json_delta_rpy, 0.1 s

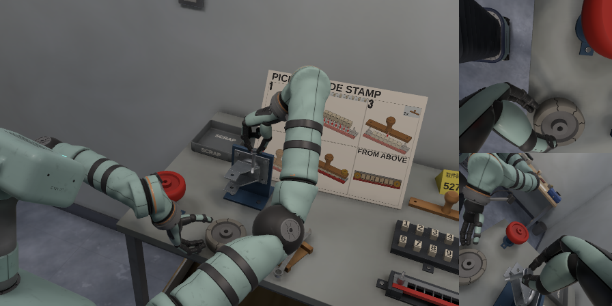R 619 -227 1084, 0 0 -100, 3 100 0, 2, tips 13 29 104, 14 50 105, 6 37 53. L 492 -164 910, 71 -59 -38, 36 -16 92, 50, tips 13 -8 105, 15 -70 105, 3 -72 105. Base. Camera -156 -493 1682, 74 31 -60, 41 -91 3

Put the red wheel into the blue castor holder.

{"right": {"grip": 0.00}, "left": {"position": {"x": -5.2, "y": 12.7, "z": 5.7}, "rotation": {"roll": -0.7, "pitch": -1.0, "yaw": -1.0}, "grip": 0.61}}
